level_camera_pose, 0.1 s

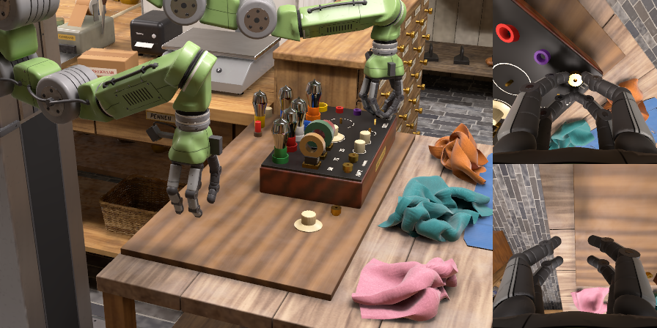R -95 670 1256, 0 100 0, 37 0 93, 40, tips 18 -28 146, 18 28 146, -18 28 146, -18 -28 146. L 335 718 1816, 2 100 -6, 96 0 28, 14, tips 19 15 146, 18 -15 145, -18 -5 146, -18 5 146. Base. Camera 821, 0 43 90, 100 0 0
R476668564500600500537500593040t500500500i500500500m500500500r500500500 L584679704502600494596500528014t500500500i500500500m500500500r500500500 B500500500

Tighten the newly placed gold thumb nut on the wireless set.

L582679703499600493598500481000t499483493i500523489m500527485r500474485
